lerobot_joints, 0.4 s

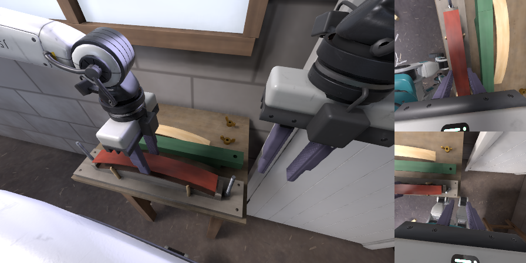R joints 147 21 -118 116 -42 70 -108, 319 -66 224, 0 0 -100, 0 -100 0, 37. L joints 131 54 -123 136 -72 75 -14, 311 211 121, 0 0 -100, 100 8 0, 44. Torso joints 284. Base. Head 18 48. Camera 145 25 472, 63 21 -74, 32 -95 0
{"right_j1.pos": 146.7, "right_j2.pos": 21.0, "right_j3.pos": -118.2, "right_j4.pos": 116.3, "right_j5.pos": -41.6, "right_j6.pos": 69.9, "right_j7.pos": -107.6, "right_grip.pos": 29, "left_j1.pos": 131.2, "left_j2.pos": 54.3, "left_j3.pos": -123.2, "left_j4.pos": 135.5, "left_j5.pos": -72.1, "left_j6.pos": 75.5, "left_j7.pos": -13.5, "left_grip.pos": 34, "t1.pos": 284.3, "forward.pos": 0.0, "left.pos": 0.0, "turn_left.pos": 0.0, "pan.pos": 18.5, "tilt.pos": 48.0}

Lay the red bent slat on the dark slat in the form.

{"right_j1.pos": 146.7, "right_j2.pos": 21.0, "right_j3.pos": -118.3, "right_j4.pos": 116.3, "right_j5.pos": -41.7, "right_j6.pos": 69.8, "right_j7.pos": -107.6, "right_grip.pos": 29, "left_j1.pos": 130.6, "left_j2.pos": 54.2, "left_j3.pos": -123.5, "left_j4.pos": 135.5, "left_j5.pos": -72.8, "left_j6.pos": 75.1, "left_j7.pos": -13.5, "left_grip.pos": 28, "t1.pos": 284.3, "forward.pos": 0.0, "left.pos": 0.0, "turn_left.pos": 0.0, "pan.pos": 18.4, "tilt.pos": 47.9}
